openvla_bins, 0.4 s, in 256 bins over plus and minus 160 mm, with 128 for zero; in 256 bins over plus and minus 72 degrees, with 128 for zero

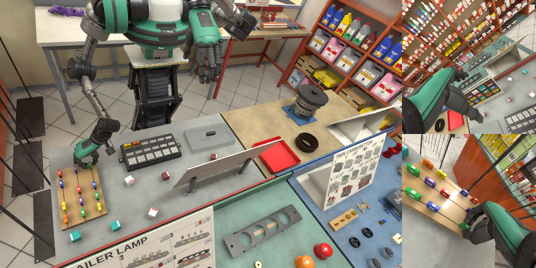R -470 126 897, -20 64 74, -87 23 -43, 15, tips 15 31 124, 24 61 126, 7 61 125, -10 41 66, -21 39 60. L -17 -186 588, -19 65 74, -45 -73 52, 96, tips 15 12 123, 21 -106 124, 4 -106 125, -13 -107 122, -28 -104 102. Base. Camera 871, 19 -65 -74

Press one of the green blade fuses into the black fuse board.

128 129 129 128 128 128 1 128 132 128 128 122 128 128 123 128 128 128 128 128 128 128 128 128 128 128 128 128 255 128 128 128 128 128 128 128 128 128 128 128 128 128 128 128 128 128 128
